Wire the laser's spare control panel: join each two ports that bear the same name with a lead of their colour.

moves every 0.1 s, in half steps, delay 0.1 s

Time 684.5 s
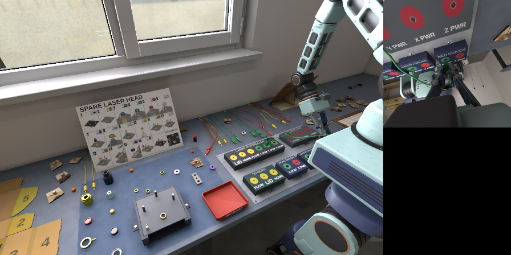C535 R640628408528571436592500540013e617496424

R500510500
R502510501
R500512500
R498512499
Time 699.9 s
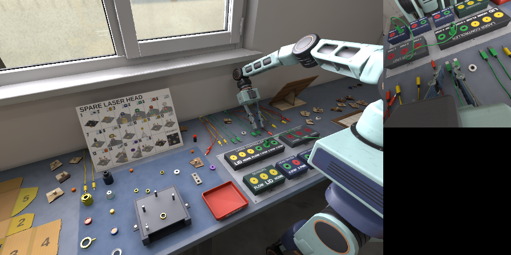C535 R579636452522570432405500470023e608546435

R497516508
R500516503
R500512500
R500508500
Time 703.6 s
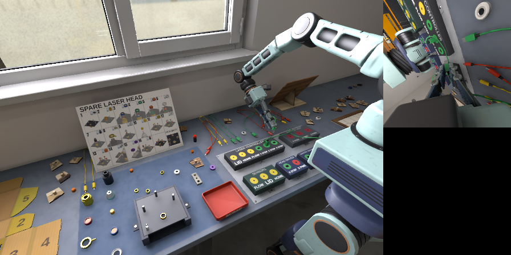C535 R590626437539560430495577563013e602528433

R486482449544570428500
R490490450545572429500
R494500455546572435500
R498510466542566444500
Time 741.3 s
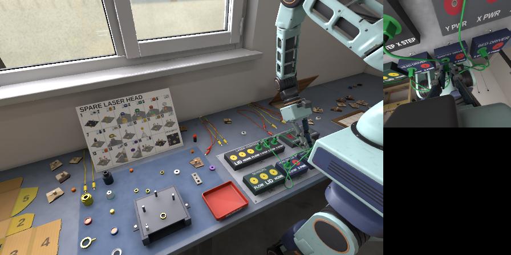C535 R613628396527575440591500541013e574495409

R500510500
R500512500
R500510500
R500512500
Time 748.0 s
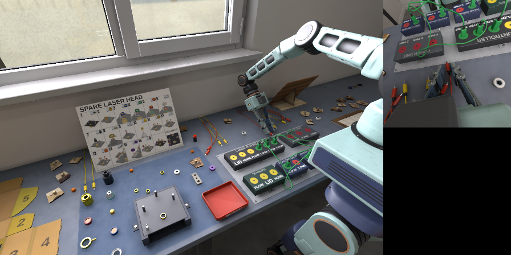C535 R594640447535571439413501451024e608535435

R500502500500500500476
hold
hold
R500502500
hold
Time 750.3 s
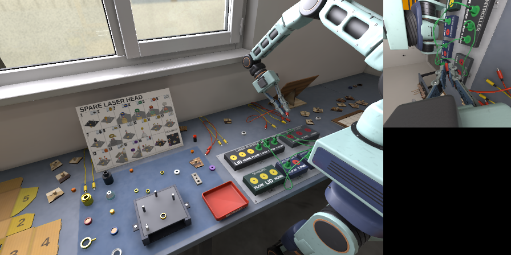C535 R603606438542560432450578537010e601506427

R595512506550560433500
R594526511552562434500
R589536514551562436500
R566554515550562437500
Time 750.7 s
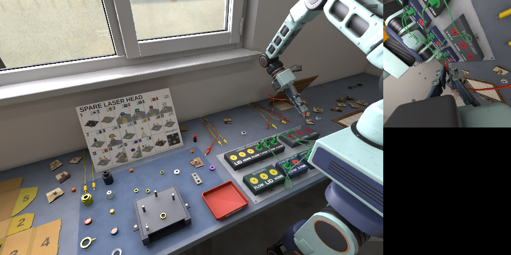C535 R624608438542562434517566573010e602501425

R545568516552562437500
R522564514546556445500
R509552512538548456500
R504536508526530472500
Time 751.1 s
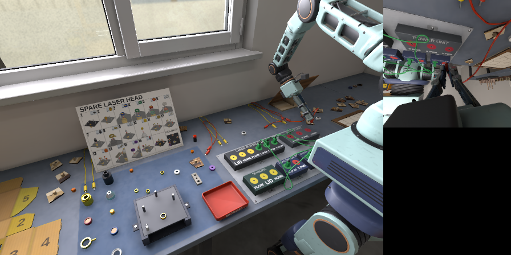C535 R635621441542565437571519567010e599509428

R502524504515516486500
R499514502506508495500
hold
R500502500
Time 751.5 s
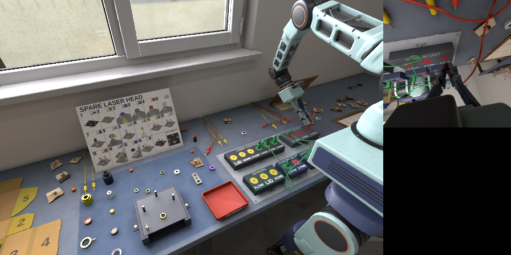C535 R635627442542568439583499556010e596513428

hold
hold
R498502499
R498506499
R498510499
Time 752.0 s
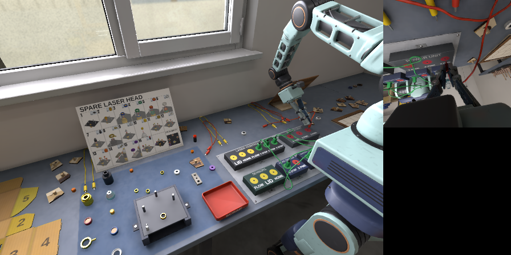C535 R635628442542567439583500556010e596514429

R498512499
R500512500
R500510500
R500510500
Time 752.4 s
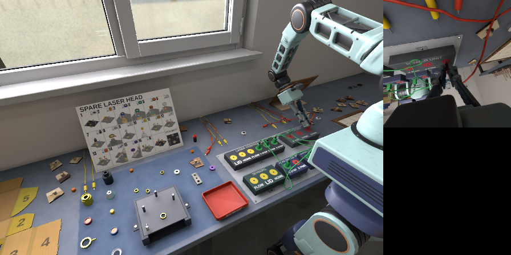C535 R635630442542567439583500556010e596516429

R500514500
R500518500
R501520498
R501520498
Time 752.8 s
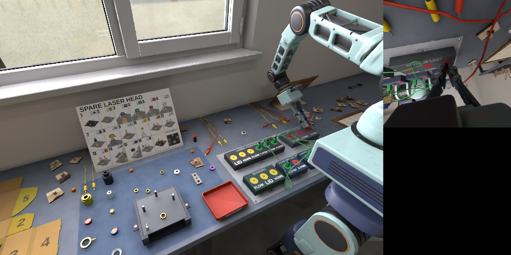C535 R635631442542567438583499556010e596517430

R501524498
R501526498503500502500
R501526498
R501530498
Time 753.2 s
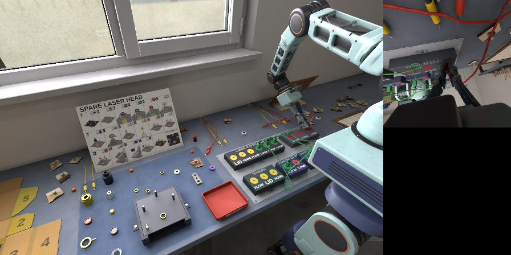C535 R635632442542566438583499556010e596519430

R500502503500500500500
R500502500503500502500
hold
hold
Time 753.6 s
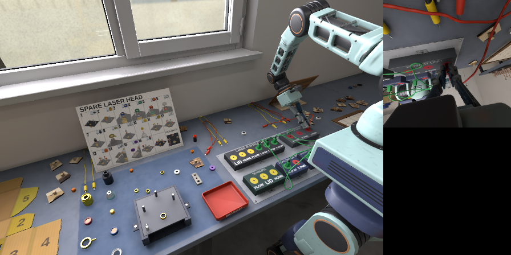C535 R635632442542567438583500556010e596518430

hold
hold
R501500498502500501500
hold
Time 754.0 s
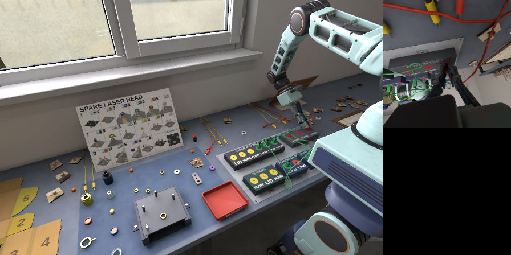C535 R635632442542567439583499556010e596518430

R501498498
hold
hold
R500498500500500500514
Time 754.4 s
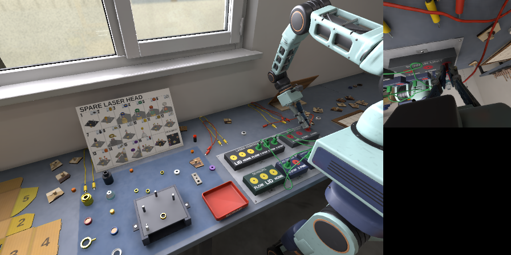C535 R635632442541568439583499556010e596517430

hold
hold
hold
R500502500
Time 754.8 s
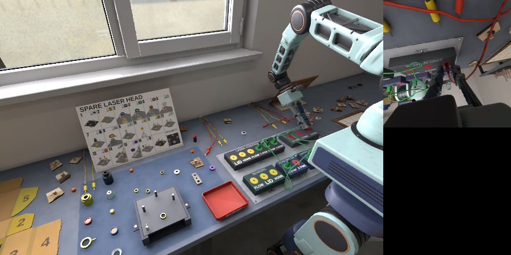C535 R635631442541568439583499556024e596516429

hold
R498498503
R494494508
R485486516495498506500
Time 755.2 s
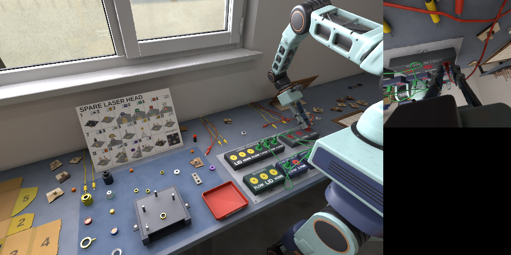C535 R635631443541568439583499556024e596517429

R478474523490494517500
R471456528483488540500
R461440528474482565500
R451436528475476584500
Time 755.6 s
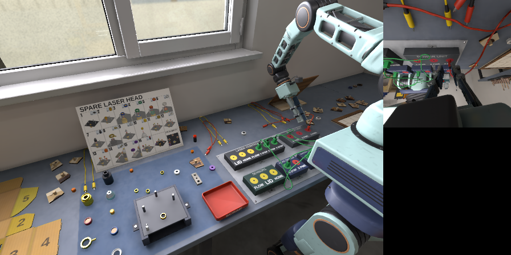C535 R629624448531570435577522560024e601515430

R438446529483472592500
R430470527494470595500
R425502527505468596500
R429530525517468590500
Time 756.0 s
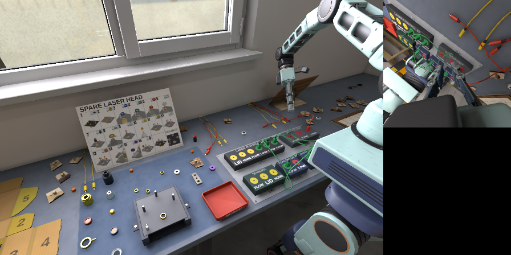C535 R615614454496573432528566569024e619512431

R432542524531468586500
R437548520542468581500
R444550515551466576500
R454546511555466564500
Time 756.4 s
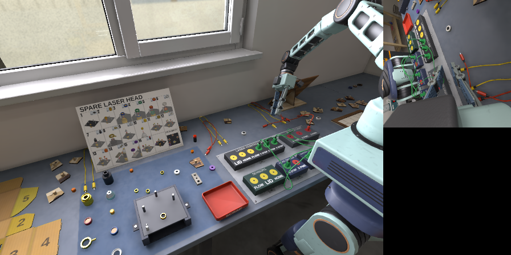C535 R601623459465576445470546584024e633514431

R468540506551472548500
R480534503540480533500
R489526502527488518500
R493518500514494508500
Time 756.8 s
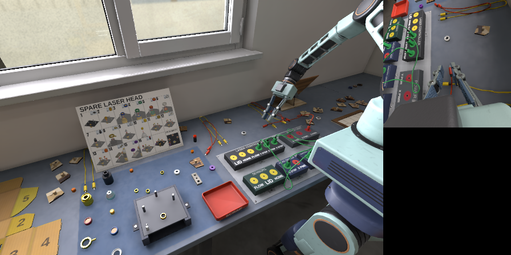C535 R595631461449577463445504583024e648515428

R497510498
R498506499
R497504498
R495504496
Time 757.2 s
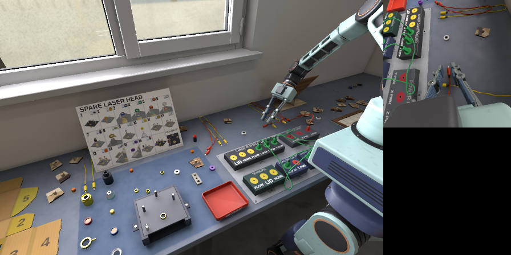C535 R594633461448578465444499583024e650516428

hold
hold
hold
R506506502500510500500
R510512503500520500500
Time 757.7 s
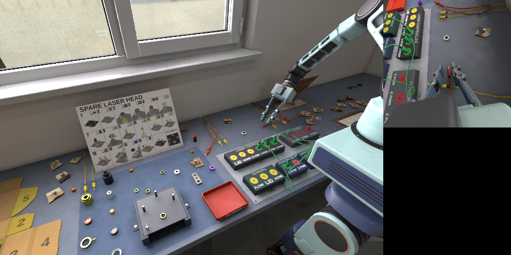C535 R594633460448578465444499583024e650516428

R512516501500520500500
R508518503500514500500
R503520502
R502520501
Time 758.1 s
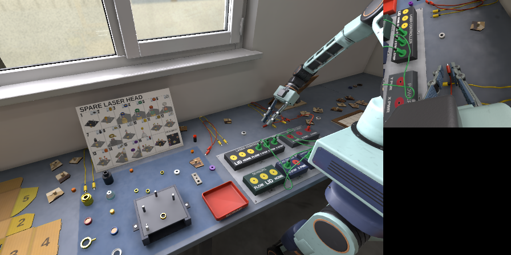C535 R596637461443578472455499589024e654517427

R500514500
R498510499
R500506500
R500504500
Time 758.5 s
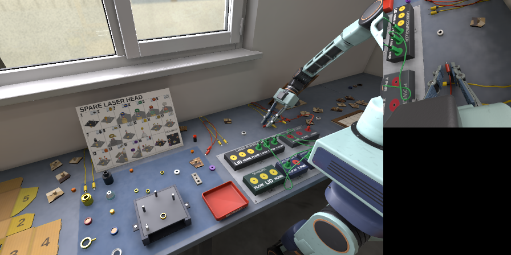C535 R596640461443577472455499589024e654519427

hold
hold
R500502500500500500490
R500502500500500500490
R500502500500500500490
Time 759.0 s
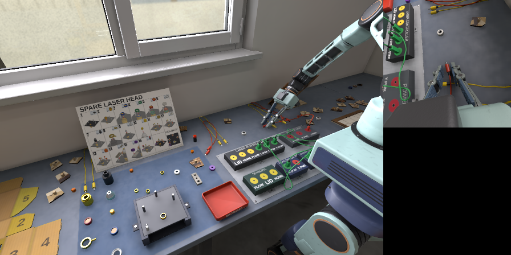C535 R596640461443577472455499589024e654520427

R500500500500500500486
hold
hold
hold
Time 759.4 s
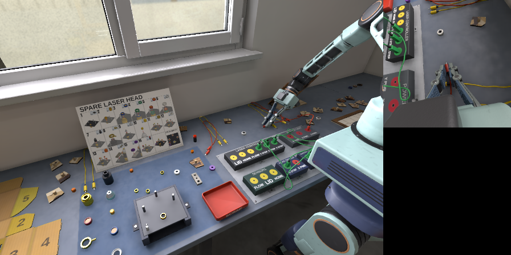C535 R596640461443577472455499589011e654520427

hold
hold
hold
R497490500
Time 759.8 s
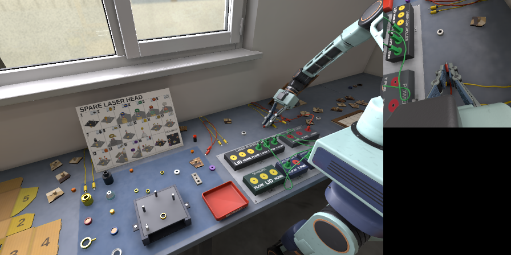C535 R596640461443577472455499589010e654520427

R493476500
R488452499e489456492
R484430498500500500500
R482404497
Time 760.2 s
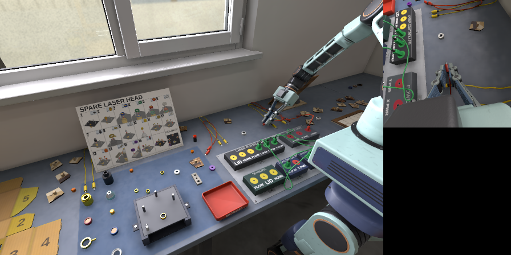C535 R594635461443577472455499589010e653515426

R487386490
R503376482497500500500
R523382472491502498500
R553402460474510491500
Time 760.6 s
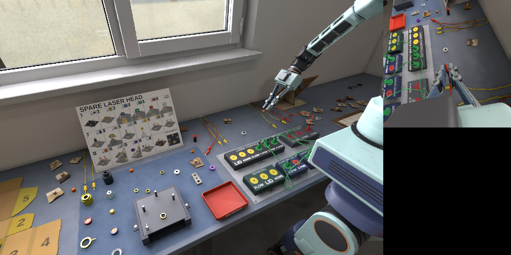C535 R592611458444578473456499590010e651496418

R576424449457516480500
R592456441444522465500
R600480437437524450500
R602498434440526440500
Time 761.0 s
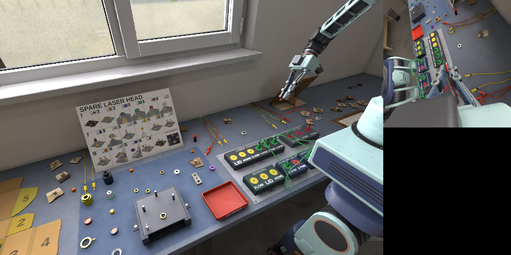C535 R604595449449577461466523591010e649485411

R601510431447526433500
R600522430456524425500
R599536431465522416500
R591560435476522412500
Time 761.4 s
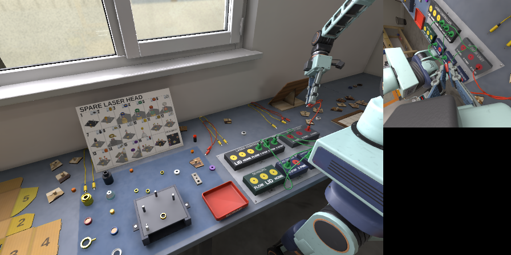C535 R629596433477573436511568573010e641485414

R580580440488520409500
R564594448501518406500
R545594456513516410500
R529582464520514420500
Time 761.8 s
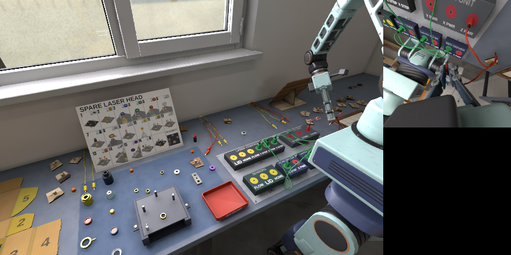C535 R645612420513569429564549559010e627491422

R520566473525510434500
R514546481521506456500
R508530486512502477500
R505516494504502491500
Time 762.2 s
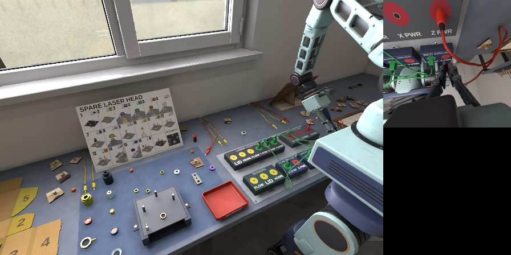C535 R650626414541565436582505557010e607500426

R501508498
hold
hold
hold
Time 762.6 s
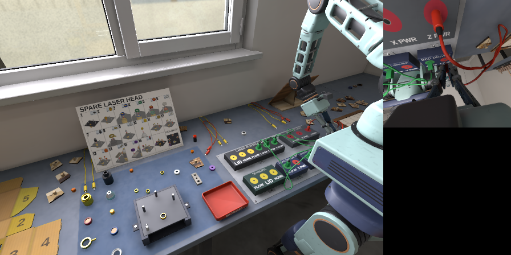C535 R650628413543565437583500556010e605502426

R498502499
R497504498
R497506498
R498508499
R500510500
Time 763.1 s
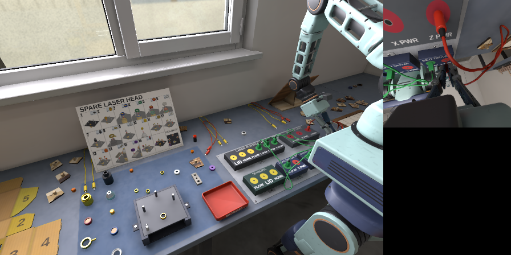C535 R650629412543565437583500556010e605503426

R502510501
R500510500
R500512500
R500514500
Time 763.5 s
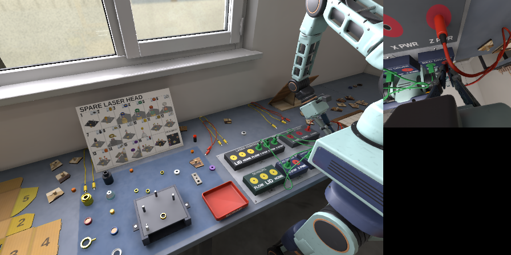C535 R650631412543564437583500556010e605505427

R500518500
R498518499
R498520499
R498522499503500502500
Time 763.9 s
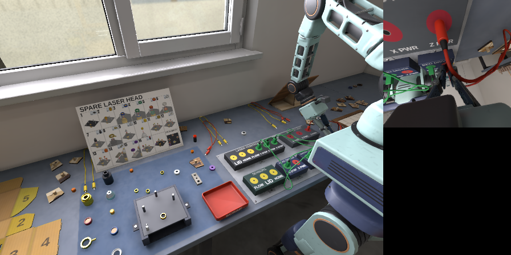C535 R650633413543564436583500556010e604507428

R498522499
R498526499
R498532499
R500500500503500502500
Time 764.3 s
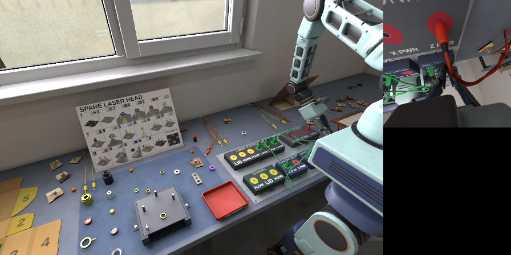C535 R650633413544563436583499556010e604508428

hold
hold
hold
hold
hold
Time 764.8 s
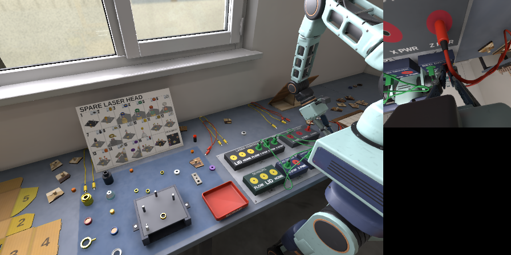C535 R650633413543564437583500556010e604506428

R498500499502500501500
R498498499
hold
hold
R500500500500500500500
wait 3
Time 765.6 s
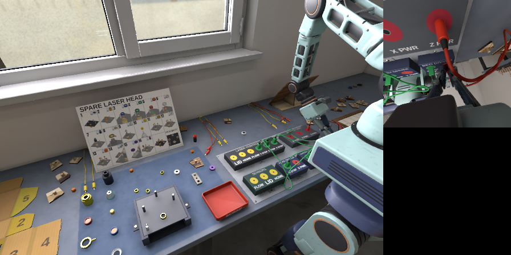C535 R650633413543565438583499556010e604506428

R500500500500500500514
hold
hold
hold
R499498502
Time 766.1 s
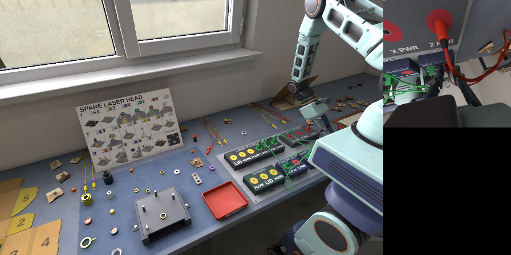C535 R650633413543565438583499556024e604506428

R492494507500498500500
R488486516500498497500
R482474527504504488500
R480460537515512474500
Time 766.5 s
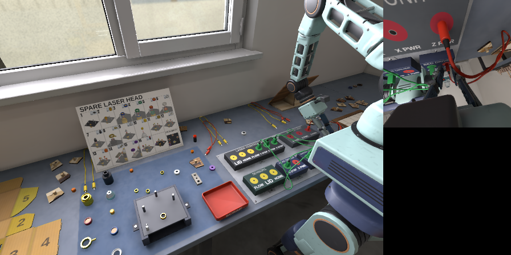C535 R649631414544565438582499557024e603505427

R480444547528526456500
R479434554539538442500
R480432560545542436500
R480440567549542434500
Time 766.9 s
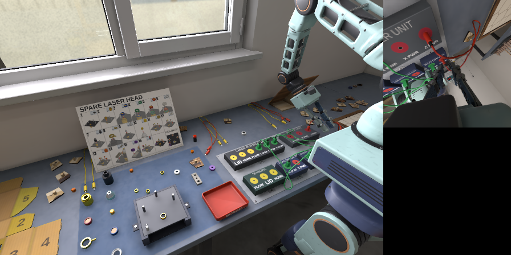C535 R644620424552561441585464538024e592502422

R478458576552544434500
R478482583553544435500
R475512584558544439500
R474534575563546440500
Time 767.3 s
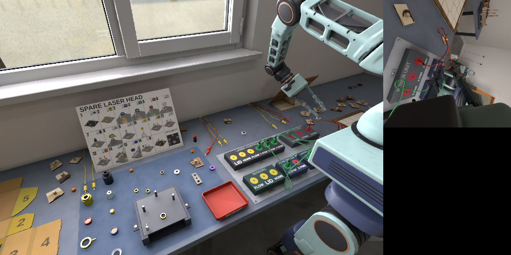C535 R640610440562555444560421489024e578510420

R473552567566548442500
R476560559568548449500
R477564558572552454500
R477558558575556456500
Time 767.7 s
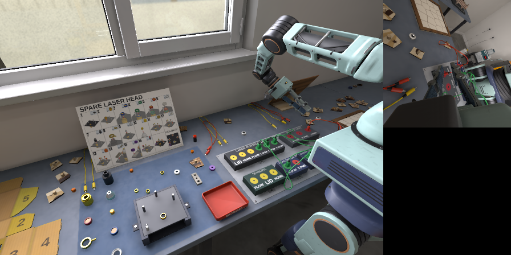C535 R634620455566553447510423437024e573532422

R478546559576560459500
R480534557574560465500
R484524548565554476500
R491518536554546485500
